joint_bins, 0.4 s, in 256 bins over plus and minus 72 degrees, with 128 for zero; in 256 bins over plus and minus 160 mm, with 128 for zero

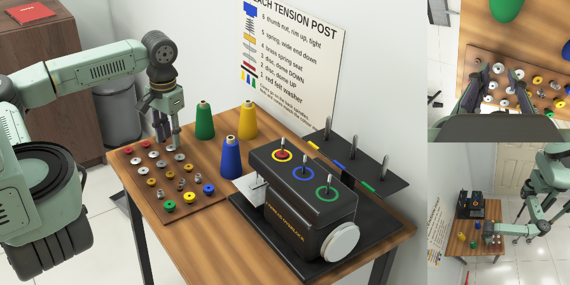R joints -95 93 87 100 86 93 159, 590 365 45, 0 -1 -100, 28 -96 1, 36. Torso joints 579. Base. Camera 220 -506 715, 40 70 -59, 85 -52 -3

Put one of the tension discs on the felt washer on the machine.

128 128 129 128 129 128 127 77 128 128 128 128
